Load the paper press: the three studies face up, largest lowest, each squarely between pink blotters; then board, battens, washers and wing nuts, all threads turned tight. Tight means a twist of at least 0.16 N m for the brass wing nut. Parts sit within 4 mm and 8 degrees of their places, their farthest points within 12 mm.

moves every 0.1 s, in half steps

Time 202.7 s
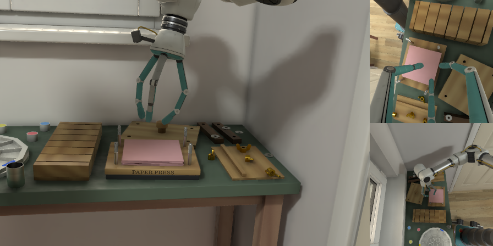C517 R486570482485596475511527596050t500468699i527516699m473516699e533487414

R486524523492442471500
R491540513495462480500
R496542506499480490500
R496534500
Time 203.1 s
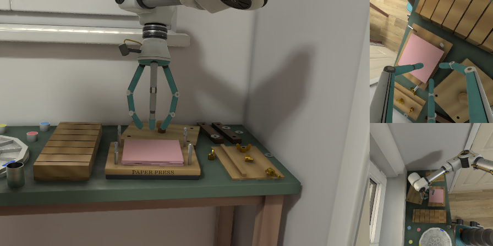C517 R486576485502595470492530595050t500468699i527516699m473516699e523489424

R498520498
hold
hold
hold
hold
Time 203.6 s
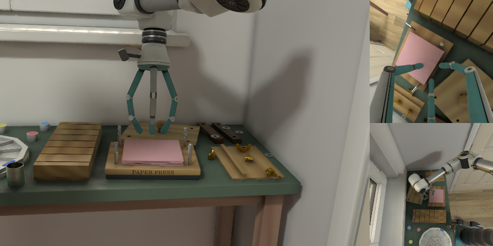C517 R485578484503596471491529595050t500468699i527516699m473516699e522490424

hold
hold
R498496496
hold
R498496496
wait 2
R498504498
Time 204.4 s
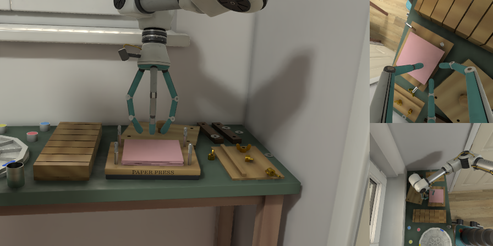C517 R485578484503596471491529595050t500468699i527516699m473516699e523490424

R500512496
R500520494
R501520492
R501514492
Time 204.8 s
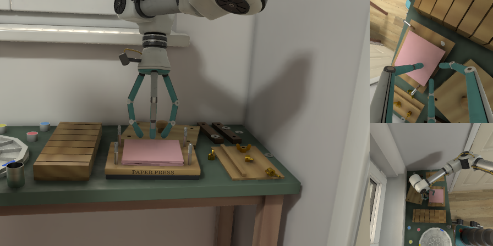C517 R486581483503596471491530595050t500468699i527516699m473516699e522491423

R499506490
R499500490
R499498488
hold
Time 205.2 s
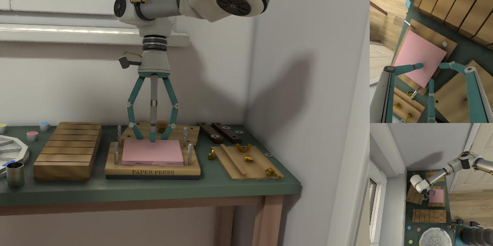C517 R486582482503596471491529595050t500468699i527516699m473516699e523492422

hold
R498492502
R498484506
R497476508
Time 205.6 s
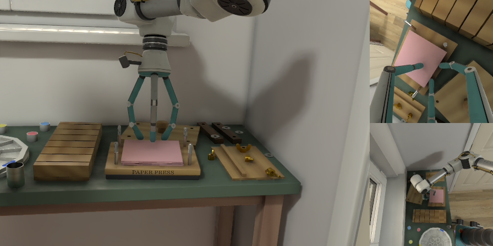C517 R486582482503596471491529595050t500468699i527516699m473516699e523491422

R498474504
R498480502
hold
hold
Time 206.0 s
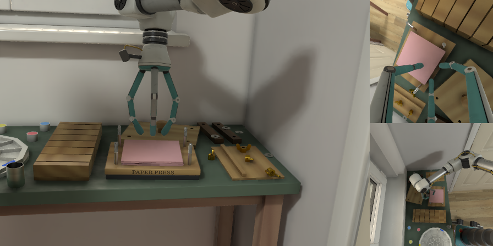C517 R486578483503596471491529595050t500468699i527516699m473516699e523490423

hold
R500492506502492502500t500502500i498499500m502499500
R501488514504480504500i498498500
R502486532507456511500t500506499i492495498m508495498
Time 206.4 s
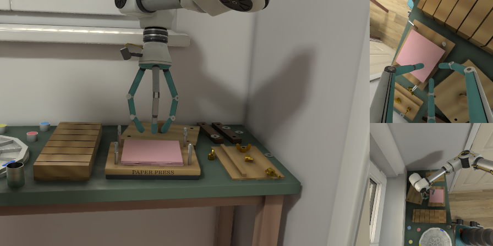C517 R486577485503596472484528595046t500470699i525515699m475515699e523490423

R505486546511432517500t500503500i498499500m502499500
R506488557512414521500t500504499i496498499m504497499
R508490561514404523500t500499501i502501501m498501501
R506492561516398521500
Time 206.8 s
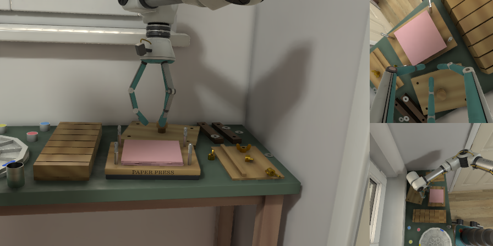C517 R488576495502598480437517576039t500473699i522513699m478513699e523487426

R508494561517394519500t500499501i502501501
R508496559519394515500e503478514
R508500559519394511500
R508500559517398509500
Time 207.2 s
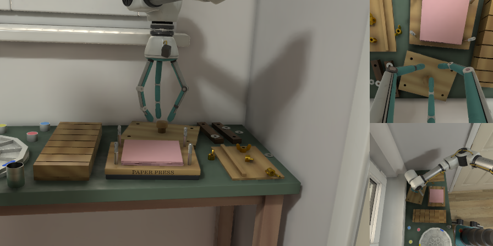C517 R489576507502600492403504525041t500473700i523514699m477513699e523484429

R506504557516406507500
R504504548514428505500
R503504536510450503500
R503500520506474500500
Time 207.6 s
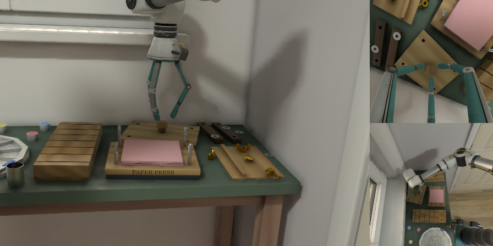C517 R490577515500600499401500487041t500473700i523514699m477513699e521483432

hold
hold
R498498498
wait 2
R498504500
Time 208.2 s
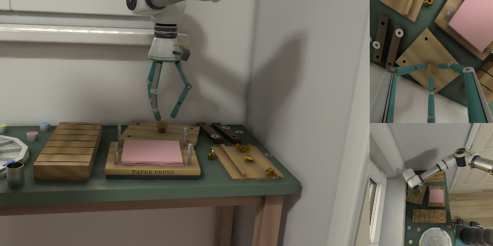C517 R490577516500600500402500482041t500473700i523514699m477513699e520483432

R498514502
R496526504500498500500
R496534504
R496536502
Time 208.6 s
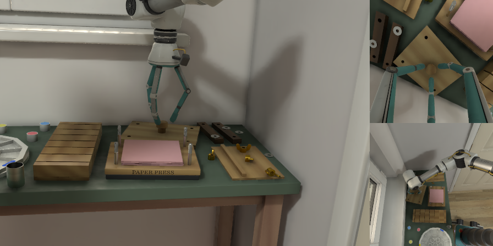C517 R490582517500600499402500481041t500473700i523514699m477513699e518485433

R498536500t500503500i498499500m502499500
R498530498t500505500i496498500m504498500
R498522498t500505500
Rt500505500i496498500m504498500
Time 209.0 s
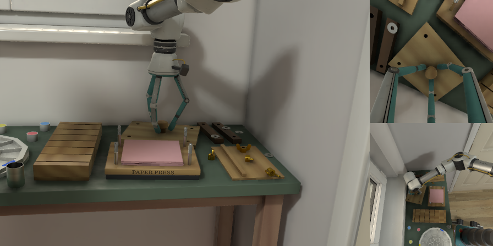C517 R490588517500600499402500481033t500477700i520512699m480512699e516487433

R498504498t500505500i496498500m504498500
Rt500505500i496498500m504498500
Rt500505500i496497500m504498500
Rt500505500i496497500m504498500
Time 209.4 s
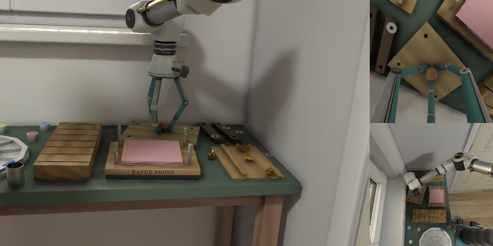C517 R490588517500600500402500481023t500483700i516509699m484509699e516487433

Rt500505500i496498500m504498500
Rt500501500i496498500m499500500
Rt500502499i499499499m501499499
Rt500507497i493496497m507495497
Rt500512496i488493495m514492495
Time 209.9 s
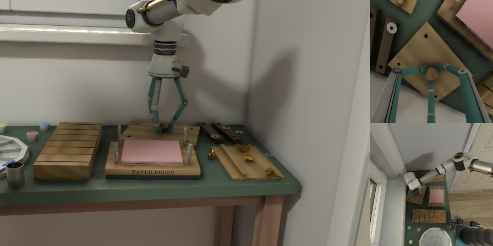C517 R490588517500600500402500481019t500484699i513507699m485509699e516487433

R496494496t500514495i485491494m517490494
R496486494t500513496
R499474492
R501456488
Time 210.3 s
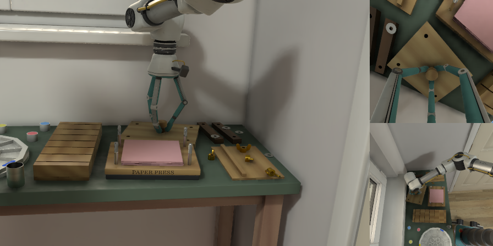C517 R490587517500600500402500481017t500486699i512507699m486509699e517487433

R501440482
R500426478
R496420472500498500500
R492416467500496500500e542464481
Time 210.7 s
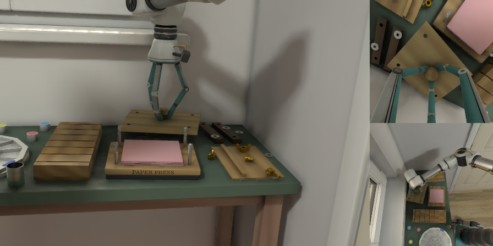C517 R490576514500600500402500481017t500486699i513507699m486509699e523483430

R491424455500492500500e544464475
R490438441500490500500
R489458425500488500500
R488478415498488500500
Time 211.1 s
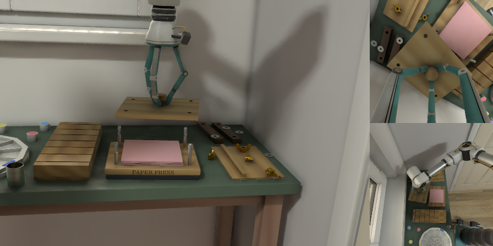C517 R489566505501600501403501476017t500486699i513507699m486509699e531478424

R488492411498486500500i485492494
R489498409498486500500
R489500409500486500500
R490498413500488500500
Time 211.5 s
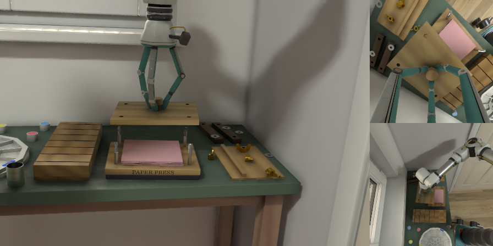C517 R487565489501600500405501468017t500486699i512507699m486509699e538476415

R491498425500488500500
R492498445
R495498466498494500500
hold
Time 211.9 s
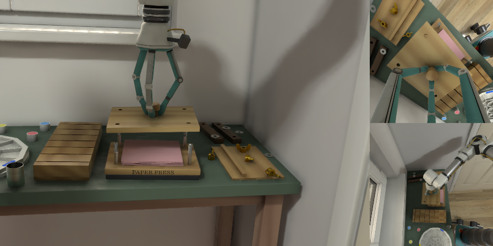C517 R487566480501600501407501463017t500486699i512507699m486509699e542475409

hold
hold
hold
R499496490500500502500
R499498480
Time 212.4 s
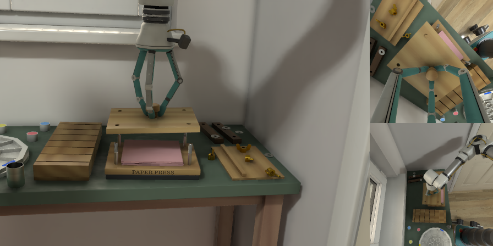C517 R486566478501600500407500462017t500486699i512507699m486509699e542475408

R503500462500502504500
R504502450500502504500
R506504444502502506500
R506506448
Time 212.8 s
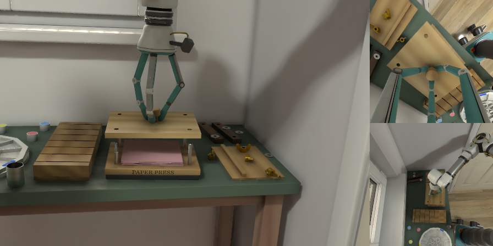C517 R487567471498600500407498463017t500486699i512507699m486509699e545473402

R505508464
R499510480
R498512494
R498514500t500511497i484492494m517490493
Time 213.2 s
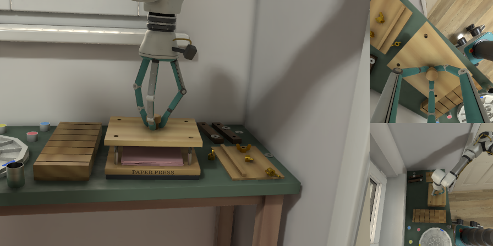C517 R488569467497600500407497463017t500486699i512507699m486509699e547472399

R498520500
R498526498
R496530498
R498532498
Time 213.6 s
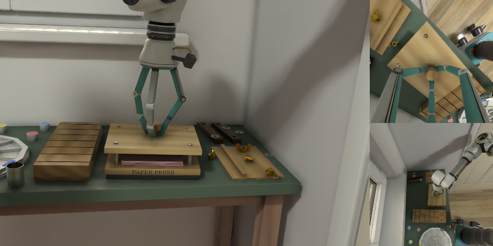C517 R488574467497600500407497463017t500486699i512508699m486509699e546474399

R498528498500500500500
R498522498
R496514498
R498506498
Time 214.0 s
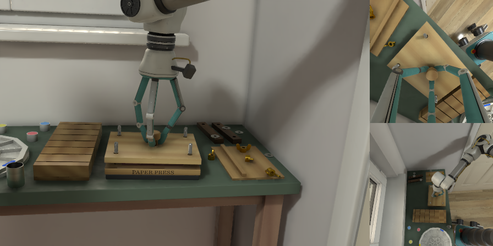C517 R488579467497600500407497463017t500486699i512508699m486509699e545476400

R498500498
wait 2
R498500498t500505498i492496497m508495497
Rt500499500i500499500m500499500
Ri501500500m499500500
Rt500498500i501501500m499501500
Rt500498500i502501500m498501500
Rt500497500i502502500m498501500
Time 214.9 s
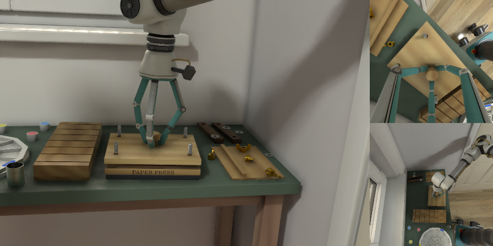C517 R488579467497600500407497463021t500485698i514509699m484510699e545476400

Rt500489501i509505500m492504500
Rt500487501i510506501m490505500
Rt500486501i510505501
Rt500490501i503501500m499500500
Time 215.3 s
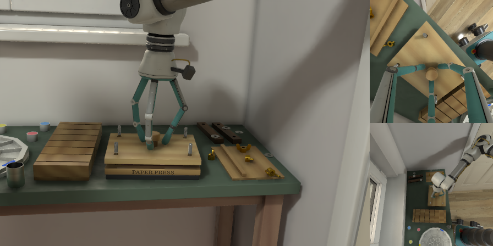C517 R488579467497600500407497463043t500473699i524514699m474515699e545476400

Rt500496501i500499500
Rt500506499i492495498m507495498
Rt500511498i487492497m512493497
R498500498t500514497i485491496m514492496
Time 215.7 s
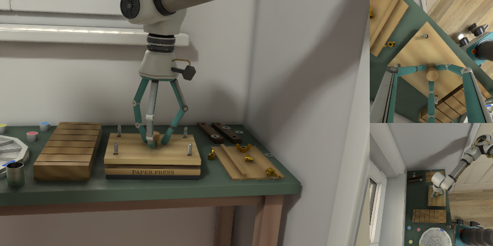C517 R488579467497600500407497463024t500480697i515508697m483510697e545476400

R496492498t500496502i505503502m496502502
R498480498i510506503m492505503
R500462502500502500500t500498501i500501501m500501501
R503442508500506500500t500509498i489494497m511494497e512470501
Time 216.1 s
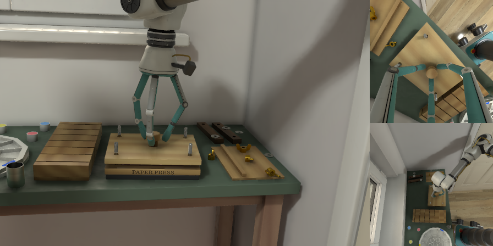C517 R488576467497600500407497464031t500478699i519510699m480511699e545475399

R522438532500520500500t500515496i481490494m518490494
R547448568500538498500t500501501i502501500m499501500
R573466598498554498500t500499501i497498500m500500501
R586482611498558498500t500494503i508505504m492504504
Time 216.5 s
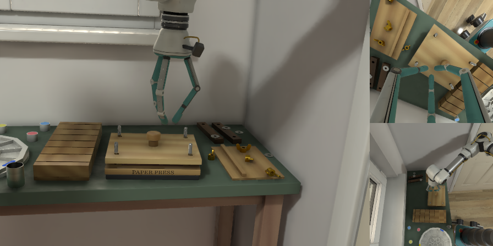C517 R495568476497600500402497481020t500484699i514508698m486508698e546472402

R592490613498558498500
R596494609500556496500i503502501
R593506603500552496500m499501500
R585526594500544496500
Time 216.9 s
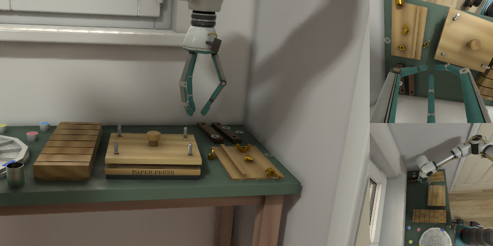C517 R513568498498600499402499519025t500481700i516510700m484509700e541474411

R574546580500532496500
R563562567502522496500
R548560550502514498500
R534548533502508498500
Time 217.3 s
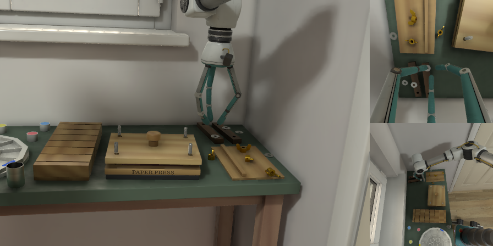C517 R523577509499600499405499531025t500481700i516510700m483510699e533479420

R521530520502504498500
hold
hold
hold
hold
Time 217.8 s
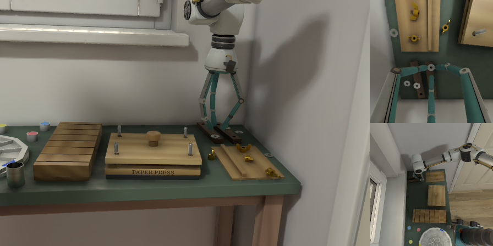C517 R526582511500600500405500533025t500481700i516510700m483510699e530481423

R498502498
R498508498
R496516498e491504509
R496522498
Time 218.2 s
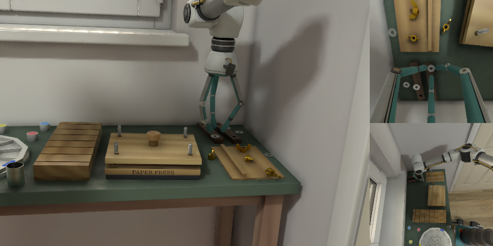C517 R526584511500600500405500533025t500481700i516510700m483510699e529482423

R496520500
R498518498
R498512498
R498508498
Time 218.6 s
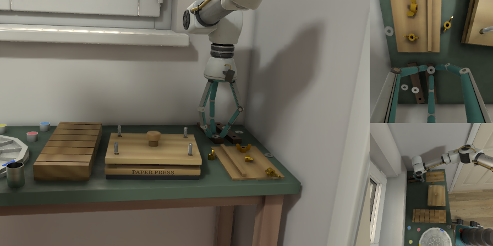C517 R526587512500600500405500532025t500481700i516510700m483510699e528483424

hold
hold
Rt500503500i498498500m502499500
Rt500506500i496497500m504498500
Ri496497500
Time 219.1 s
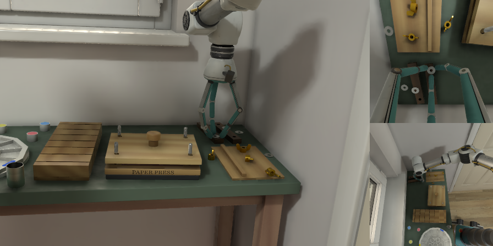C517 R526588512500600500405500533023t500482700i515509700m484509699e528483424

Rt500506500i495498500m504498500
Rt500501500i495498500m504498500
Ri495498500m504498500
Ri495497500m504497500
Rt500501500i499500500m501500500
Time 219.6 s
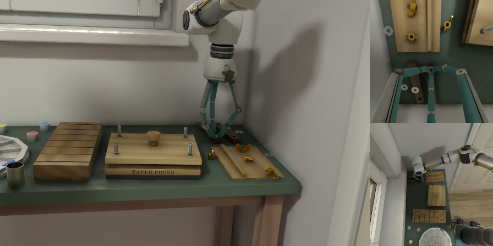C517 R526587512500600500405500532012t500487700i510505700m489506700e527483424

Rt500506498i494497497m506497497
Rt500507498i492496497m507496497
hold
R498500496
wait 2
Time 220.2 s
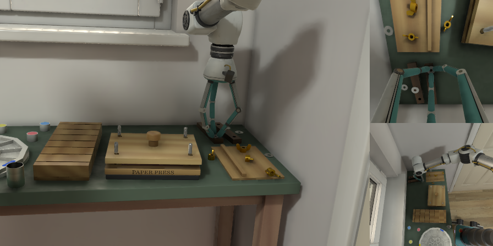C517 R526587512500600500405500532010t500489699i510505700m489506699e528483424

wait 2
R498498496
R498496496
R498492498
R496486496
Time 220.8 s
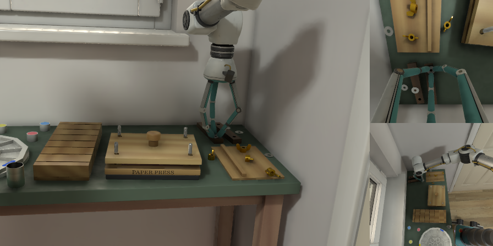C517 R526587512500600500405500532010t500489699i510505700m489506699e528483424

R481482491500496500500
R461482481500490500500
R436498469500482500500
R422516464500478498500
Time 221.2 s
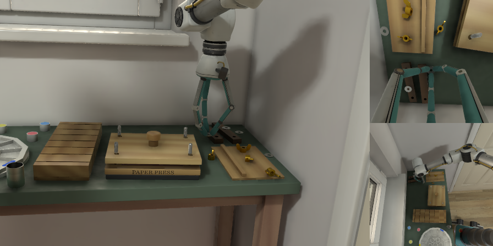C517 R519586508500600500403500526010t500489699i510505700m489506699e530482422

R434526471500484500500
R461526483500490500500
R484518493
hold
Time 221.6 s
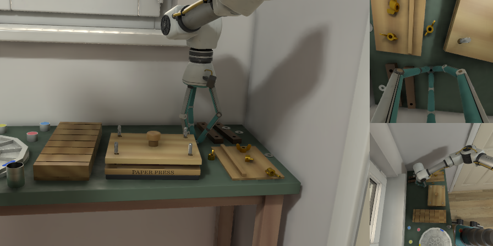C517 R513590506500600500402500520010t500489699i510505700m489506699e529485421

R498504498
R498500498
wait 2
Ri493496497
Rt500502499i496498498m504498498
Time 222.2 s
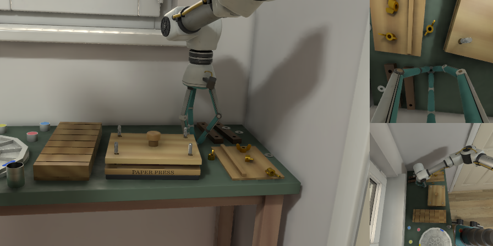C517 R513591506500600500402500520010t500489699i510505700m489506699e529485421

Rt500497500i502501499m499501499
Rt500493500i506504500m495503500
R498496498t500492500i507505500m495504500
Ri506503501m496503501
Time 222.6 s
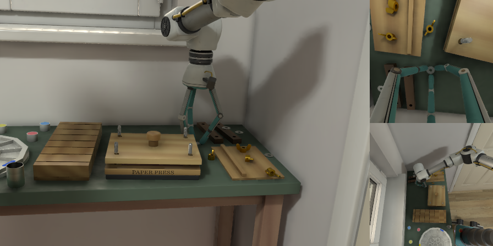C517 R513591506500600500402500520023t500481699i515509699m484509699e529485421

Rt500499500i502501500
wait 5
R498494498
R498484498
R498474498
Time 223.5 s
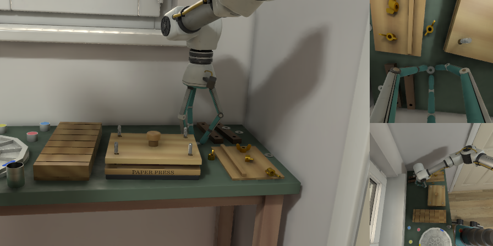C517 R513590506500600500402500520025t500481699i516509699m484509700e529485420

R498470498
R498472498
R498480498
hold
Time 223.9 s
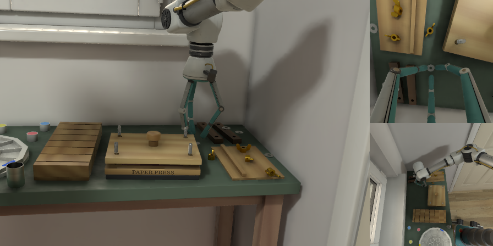C517 R513586506500600500402500520025t500481699i516509699m484509700e531483420

hold
hold
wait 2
R498496498e504502502
Re506506500
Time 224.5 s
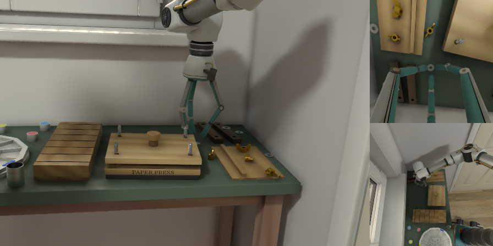C517 R513586506500600500402500520025t500481699i516509699m484509700e531483420

Re510514499
R498496498e510520497
Re512524497
R498494498e514528497
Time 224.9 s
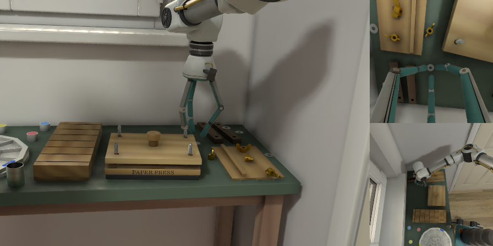C517 R513586505500600500402500520025t500481699i516509699m484509700e533486419

Re514530497
Re514532497
Re512532497
Re512532497
